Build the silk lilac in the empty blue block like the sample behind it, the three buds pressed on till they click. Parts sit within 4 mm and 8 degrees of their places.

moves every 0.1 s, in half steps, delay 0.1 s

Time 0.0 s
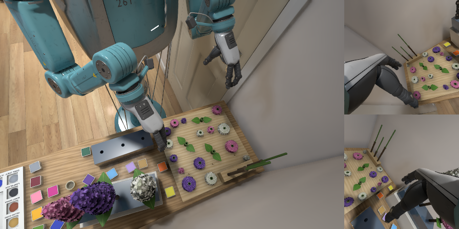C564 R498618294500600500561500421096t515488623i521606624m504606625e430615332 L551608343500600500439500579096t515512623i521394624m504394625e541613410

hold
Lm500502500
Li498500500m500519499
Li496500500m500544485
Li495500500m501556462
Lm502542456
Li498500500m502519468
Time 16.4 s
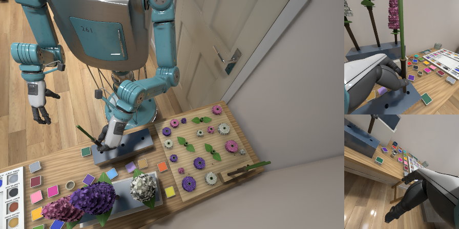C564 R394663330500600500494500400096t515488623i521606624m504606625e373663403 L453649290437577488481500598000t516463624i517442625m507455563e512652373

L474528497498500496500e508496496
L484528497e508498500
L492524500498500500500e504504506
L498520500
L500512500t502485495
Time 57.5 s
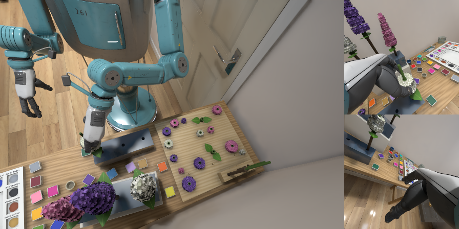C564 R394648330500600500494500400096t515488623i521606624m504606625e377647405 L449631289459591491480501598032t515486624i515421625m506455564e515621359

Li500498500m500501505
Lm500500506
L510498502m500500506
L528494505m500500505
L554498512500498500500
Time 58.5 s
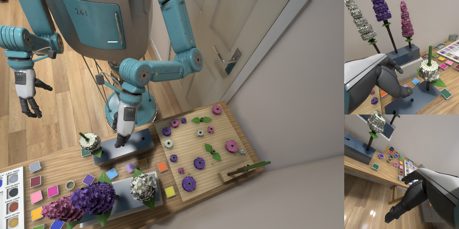C564 R394648330500600500494500400096t515488623i521606624m504606625e377647405 L471637295458590486472502596030t515484624i515423625m506456573e531625370

L581560529494470506500t500502500i500498500m500500501
L579558529494466508500t500502500
L575556529496464508500
L569552527496464506500
L563548524494466506500
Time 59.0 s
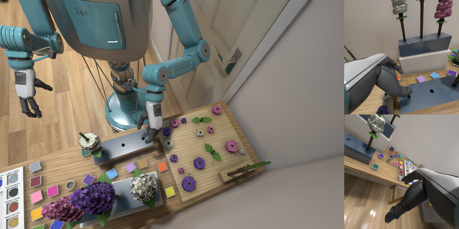C564 R394648330500600500494500400096t515488623i521606624m504606625e377647405 L493653303460586468442504582031t515485624i515421625m506456574e543632394

L559546524494464506500e508514560
L557544524494464508500
L553542522494464508500
L551540520496464506500
L549538518496464506500
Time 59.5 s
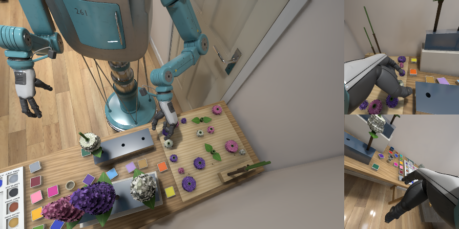C564 R394648330500600500494500400096t515488623i521606624m504606625e377647405 L507663308466581453421503562031t515485624i515421625m506456574e543635406

L545536518494466506500
L541532518494468506500
L535526515496472506500e481512521
L526522511496476504500e485510513
L518516507498484502500e490508508
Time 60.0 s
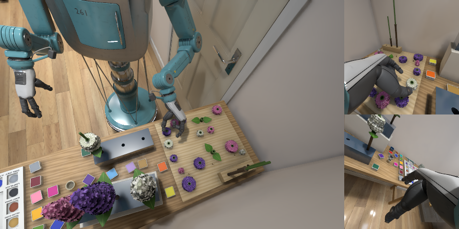C564 R394648330500600500494500400096t515488623i521606624m504606625e377647405 L518671312477577441407500537031t515485624i515421625m506456574e538640415

hold
L502500500500498500500
hold
hold
hold
L495512486
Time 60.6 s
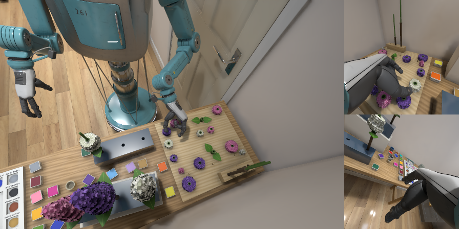C564 R394648330500600500494500400096t515488623i521606624m504606625e377647405 L520672313480577439405500532031t515485624i515421625m506456574e536641416

L489526472
L485538461500502500500
L485542461
L489538474
L494530488t500497500i500503500
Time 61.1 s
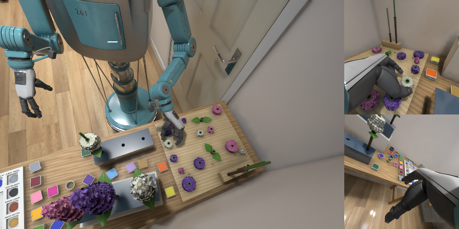C564 R394648330500600500494500400096t515488623i521606624m504606625e377647405 L517680305479577439406500533031t515485624i515421625m506456574e532643411

L498518496t500495500i500505500
L500508498t500495500i500505500
L500502498t500495500i500505500
Lt500496500i500505500
Lt500496500i500505500
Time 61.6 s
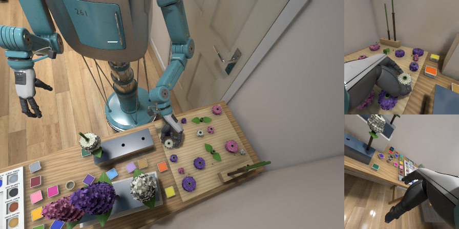C564 R394648330500600500494500400096t515488623i521606624m504606625e377647405 L517684304479577439406500533023t515480624i515427625m506456574e529644409

Lt500501500i500501500
Lt500496499i500505499
Lt501491498i501509498m500500497
Lt501488498i501512498
L500490500i501511498m500500497
L500468500t500488498i501512498m500500497e512494496
L492442500t501488498m500500497e514492491
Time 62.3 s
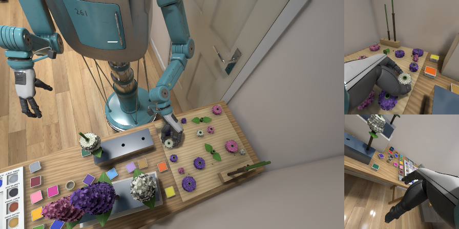C564 R394648330500600500494500400096t515488623i521606624m504606625e377647405 L517682304479577439406500533020t515478624i515430625m506456571e529644409

L478418497500502500500m500500497e509492484
L460410494500506500500m500500497e499496474
L442412492500510500500
L430418489500514500500i502512497m500500497
L426418489500518500500
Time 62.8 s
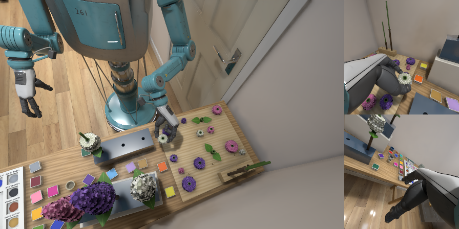C564 R394648330500600500494500400096t515488623i521606624m504606625e377647405 L507661302476577440407500538020t515478624i515430626m506456566e530642404

L424418489500520500500m500500497
L426418487500522500500e476490441
L426420487500524500500e478484437
L426420489500526502500e474482437
L426418489500528502500e468480437
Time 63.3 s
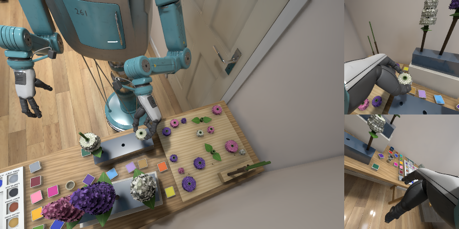C564 R394648330500600500494500400096t515488623i521606624m504606625e377647405 L487640299465577446416501555020t515478624i516430625m506456563e524641390

L428418489500530500500e469474435
L428418487500532500500e469468435
L428420487500534500500e467464435
L434426487500532500500e468462441
L442436490500528500500
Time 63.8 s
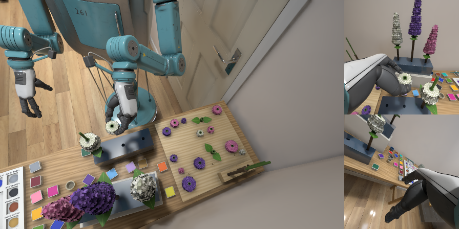C564 R394648330500600500494500400096t515488623i521606624m504606625e377647405 L466617296451577459437501578020t515478624i516430625m506456563e514632370

L456452492500524500500
L470466495500518502500
L482480497500510502500
L492490500
hold
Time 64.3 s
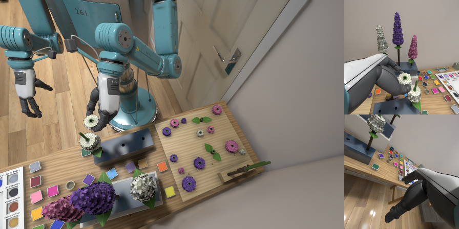C564 R394648330500600500494500400096t515488623i521606624m504606625e377647405 L459609295445577466448500585020t515478624i516430625m506456563e510627364

hold
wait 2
L486502491e506488490
L471502481e505480480
L459504472e495476476
L455506472e493474476
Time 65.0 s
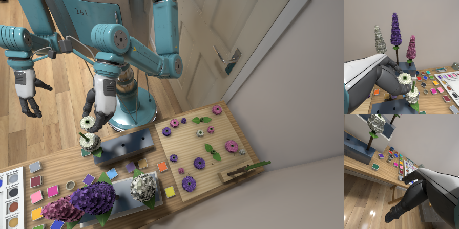C564 R394648330500600500494500400096t515488623i521606624m504606625e377647405 L456609293445577466448500585020t515478624i516430625m506456563e510625362

L469512483e498484488
L488518492
L498522498
L500520500
hold
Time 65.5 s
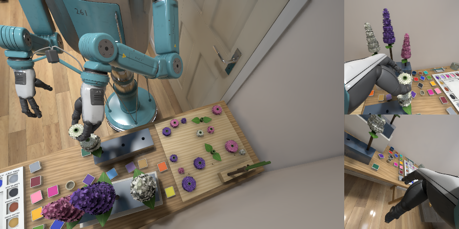C564 R394648330500600500494500400096t515488623i521606624m504606625e377647405 L449612289445577466448500585020t515478624i516430625m506456563e510622359

hold
hold
L500516500
L500534500
L500550500
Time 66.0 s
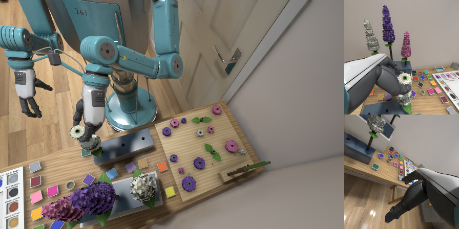C564 R394648330500600500494500400096t515488623i521606624m504606625e377647405 L449615289445577466448500585020t515478624i516430625m506456563e510623360

L500554500t501491498i501508498m500499500
L500548500t500497500i500503500
L502532500t500501500i500499500m500501500
L500516500t500501500i500499500m500501500
Lt500502500i500498500
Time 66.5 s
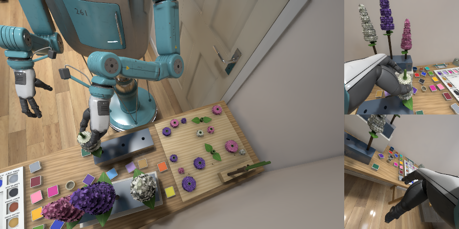C564 R394648330500600500494500400096t515488623i521606624m504606625e377647405 L449626289445577466448500585022t515479624i515429626m506455563e512629366

Lt500502500i500498500
Lt500505500i500495500m500500502
Lt500503500i500496500m500500506
Lm500501507
L510498506m500500506
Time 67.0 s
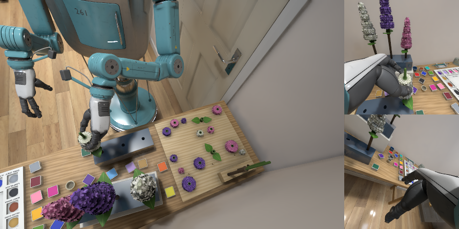C564 R394648330500600500494500400096t515488623i521606624m504606625e377647405 L449627289445577466448500585028t515483624i515423626m506457567e512629366

L527494517m500500505
L553498528500498500500t500496500i500504500m500499504e549506520
L579508537500494500500t500492499i500508499m500500501
L595524540500488500500t500497500i500503500m500500502
L597538538500482500500t500501500i500499500
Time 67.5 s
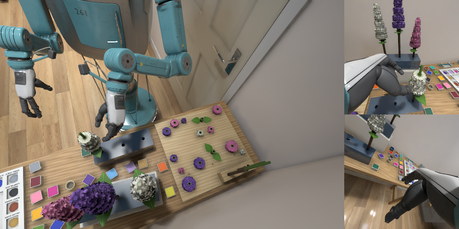C564 R394648330500600500494500400096t515488623i521606624m504606625e377647405 L462628296446576465445500584021t515479624i515428625m506457573e521631371

L595546534500476500500
L593550534500470500500e553514568
L591552534500466498500e547510568
L591550534502464498500
L589548531502462500500
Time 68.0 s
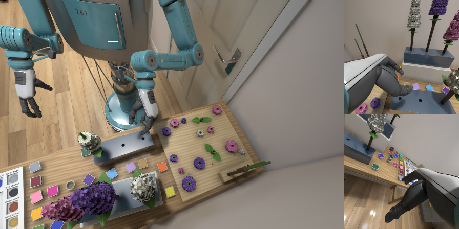C564 R394648330500600500494500400096t515488623i521606624m504606625e377647405 L489641306458577451424500565025t515481624i515426626m506457574e538635393

L585546531500462500500
L579544529500460500500e514506553
L575542527500460500500e506506542
L569540525500460498500e499508536
L565538525500460498500e493510530
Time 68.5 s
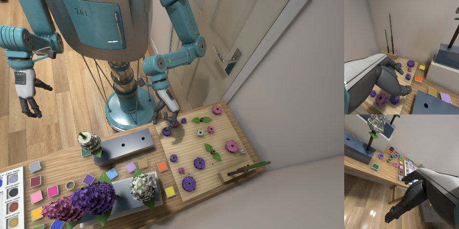C564 R394648330500600500494500400096t515488623i521606624m504606625e377647405 L509652313475576440408500538025t515481624i515426626m506457574e541637405

L563534524500460500500
L561534522502462500500
L557532520502462500500
L555532518500460500500
L553532520500460498500
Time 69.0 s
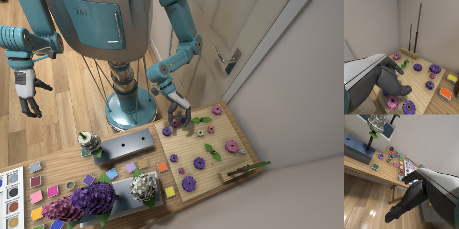C564 R394648330500600500494500400096t515488623i521606624m504606625e377647405 L526660318497577436400500504025t515481624i515426626m506457574e538640411

L553530520500460498500e482510501
L551528518500460500500e484508495
L549526514500462500500
L545526514500464500500
L540522514500468500500
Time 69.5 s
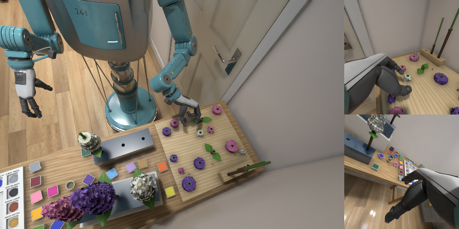C564 R394648330500600500494500400096t515488623i521606624m504606625e377647405 L541669324522576439406500466025t515481624i515426626m506457574e532643411

L534518511500472500500
L528516509500476500500e470512491
L520512505500482500500e468512495
hold
L502500502
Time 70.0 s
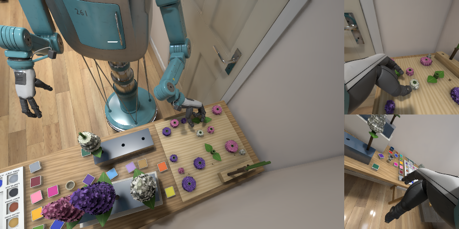C564 R394648330500600500494500400096t515488623i521606624m504606625e377647405 L548672326533577444414500449025t515481624i515426626m506457574e526645410

hold
hold
hold
L509512486
L517526473
L521538465
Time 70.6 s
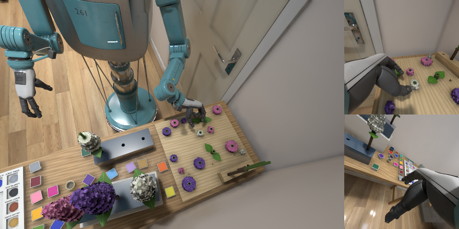C564 R394648330500600500494500400096t515488623i521606624m504606625e377647405 L549673325533576444414500449025t515481624i515426626m506457574e526645409

L519542465
L513538476
L506530488t500497500i499503500
L502518494500500500500t500495500i499505500
Li500505500
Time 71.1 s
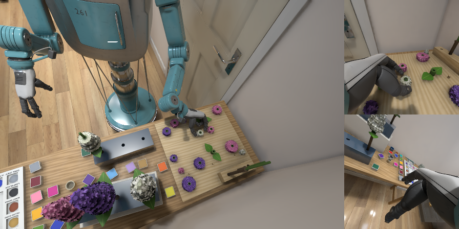C564 R394648330500600500494500400096t515488623i521606624m504606625e377647405 L553683318533577445414500449024t515481624i515426626m506457574e524645404

L500502500t500496500i500506500
Lt500496500i500506500
Lt500496500i500506500
Lt500498499i500503499
Lt500494499i501507498m500500498
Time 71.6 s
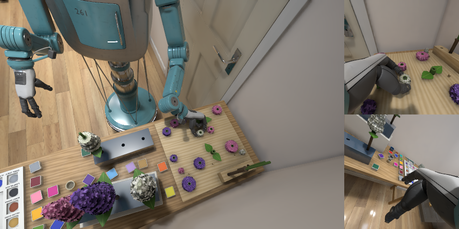C564 R394648330500600500494500400096t515488623i521606624m504606625e377647405 L553684318533577445414500449016t515476625i515433626m506457574e524645403

Lt501489497i502511496m500500497
Lt501488497i502511497m500500497
L500488500t501487497i502511497m500500497
L500466500m500500497
L490440498500506500500m500500497e516494499
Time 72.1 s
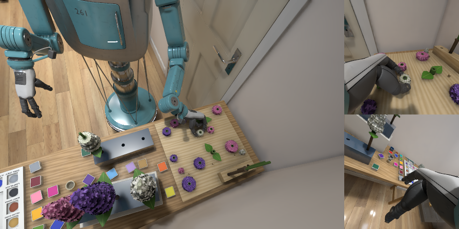C564 R394648330500600500494500400096t515488623i521606624m504606625e377647405 L553682318533577445414500449015t515475624i516434625m506457571e525645403

L470420493500516500500m500500497e518494499
L448418488500526500500e514494501
L431430485500534500500m500500497e508496498
L421442483500538500500e504498496
L419446481500540500500m500500497e504498492
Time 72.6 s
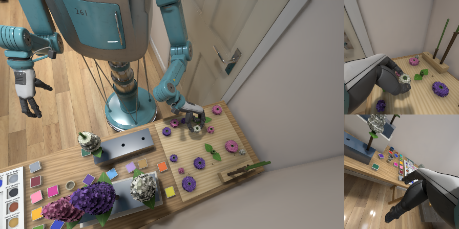C564 R394648330500600500494500400096t515488623i521606624m504606625e377647405 L543665316523577440407500464015t515475624i516434625m507456567e528643404

L419444479500540500500e503496486
L419444481500540500500e501494480
L419444481500540500500m500499498e499494476
L419446481500540500500e497494472
L419444479500540500500e493492466
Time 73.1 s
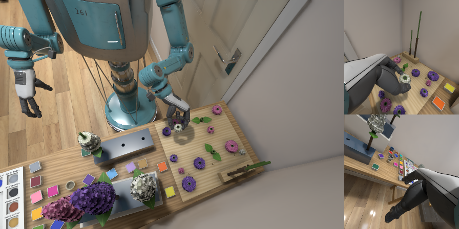C564 R394648330500600500494500400096t515488623i521606624m504606625e377647405 L521650310500577436400500500015t515475624i516434625m507456564e528642399

L419444479500542502500e491490462
L419444479500542502500e488490457
L419444479500540500500e484488453
L419444479500540500500e482484451
L419444479500540500500e480482449
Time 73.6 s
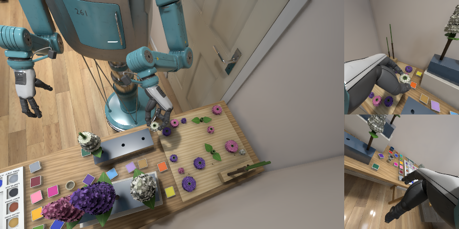C564 R394648330500600500494500400096t515488623i521606624m504606625e377647405 L496634304475577441408500539015t515475624i516434625m507455563e524639386

L419444479500540502500e476480449
L419444479500540502500e474478447
L419444477500540502500
L419444477500540500500
L423448479500538500500
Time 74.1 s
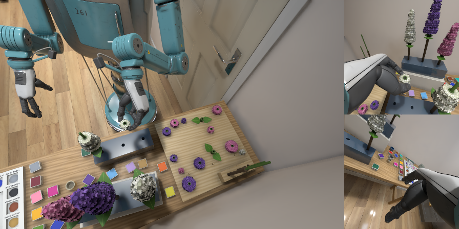C564 R394648330500600500494500400096t515488623i521606624m504606625e377647405 L476621299457577452425500566015t515475624i516434625m507455563e518634374

L431454481498534502500
L445462486498528502500
L458472488500522500500
L474482493500514500500
L488492496
